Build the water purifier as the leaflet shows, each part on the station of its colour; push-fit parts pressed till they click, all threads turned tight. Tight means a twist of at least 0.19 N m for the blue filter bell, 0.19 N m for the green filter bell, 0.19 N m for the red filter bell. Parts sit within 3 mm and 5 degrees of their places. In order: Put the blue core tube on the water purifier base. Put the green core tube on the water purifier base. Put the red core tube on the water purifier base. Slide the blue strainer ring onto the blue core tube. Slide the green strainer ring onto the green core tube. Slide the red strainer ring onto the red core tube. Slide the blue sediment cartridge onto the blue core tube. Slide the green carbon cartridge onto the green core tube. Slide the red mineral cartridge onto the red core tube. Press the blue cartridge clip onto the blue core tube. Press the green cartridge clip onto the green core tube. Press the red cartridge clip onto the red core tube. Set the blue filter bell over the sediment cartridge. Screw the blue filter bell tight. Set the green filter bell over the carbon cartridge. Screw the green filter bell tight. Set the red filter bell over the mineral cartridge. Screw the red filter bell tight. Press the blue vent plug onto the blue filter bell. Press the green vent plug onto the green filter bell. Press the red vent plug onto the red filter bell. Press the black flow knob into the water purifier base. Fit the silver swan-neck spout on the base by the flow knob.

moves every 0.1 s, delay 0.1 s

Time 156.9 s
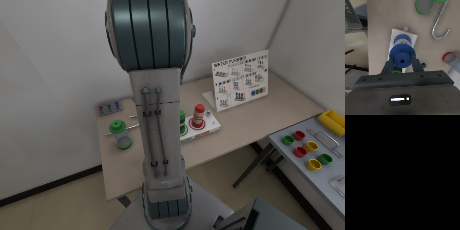C549 R483641371499600500442499581045e492524305 E448549

R498499500499555499500
R498499500499555499500
R498499500499555499500e500500501
R498499500499554499500
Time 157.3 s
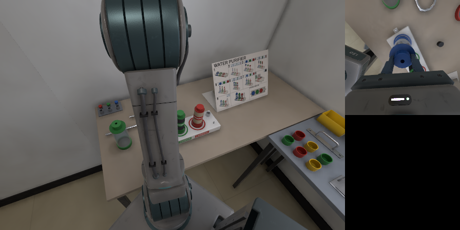C549 R484641371500600500515500599045e491524305 E448549

R498499500499551499500
R498499500499533500500
R498499500500514500500
hold
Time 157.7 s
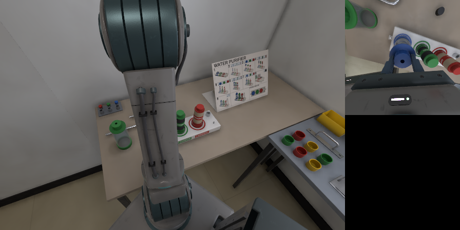C549 R484641370500600500572500569045e491524305 E448549

hold
R498499501500499500517
hold
R499499500
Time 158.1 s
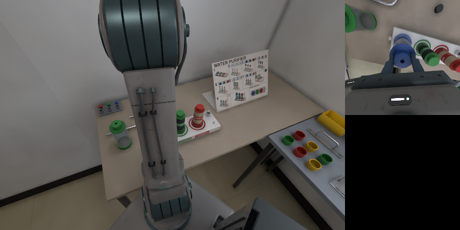C549 R483641371500600500574500567057e490524305 E448549

hold
R501500499500497500500
R500500500500478500500
R500500500500458501500
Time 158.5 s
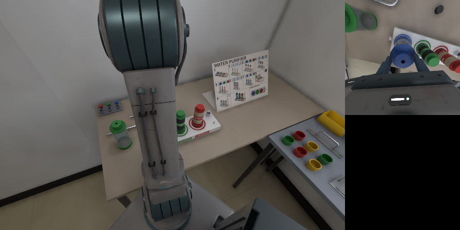C549 R483641371500600500573500568062e491524305 E448549

R500500500500446501500
R500500500500444501500
R500500500500443500500
R500500500500443500500
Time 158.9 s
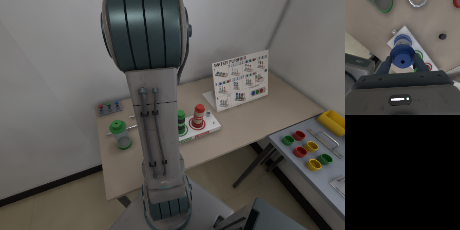C549 R483641370500600500515500599062e492524305 E448549

R500500500499443500500
R500500500499444501500
R500500500500444501500
R500500500500444501500
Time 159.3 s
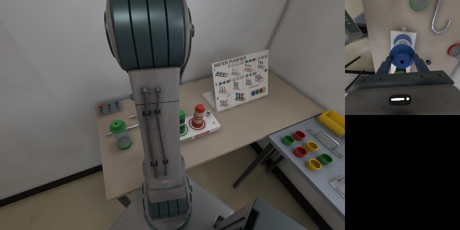C549 R483641371500600499432500573062e493524305 E448549

R500499500500443500500
R500500501500443500500
R500500500500444501500
R500500499499444501500
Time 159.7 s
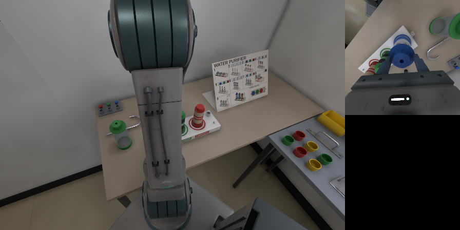C549 R483641371500600500400500502062e494524305 E448549

R500500500499444500500e507500502
R500500501500443500500
R501500500500444501500
R500500499500444501500
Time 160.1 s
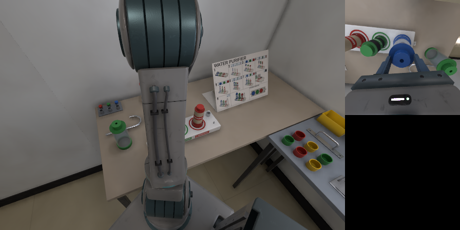C549 R483641371500600500422500438062e496524306 E448549

R500500500500444501500
R500500500500443500500
R500500500500443500500
R500500500500443500500
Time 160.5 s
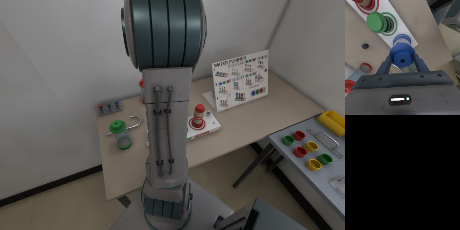C549 R483641371500600500489500401062e497524306 E448549

R500500500499444501500
R500500500499448501500
R500500500500466501500
R500500500500486500500
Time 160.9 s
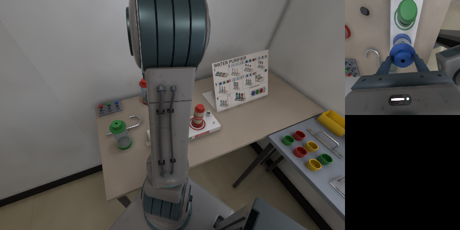C549 R483641371500600499562499422062e498524306 E448549

hold
R500500500500500500478
hold
hold
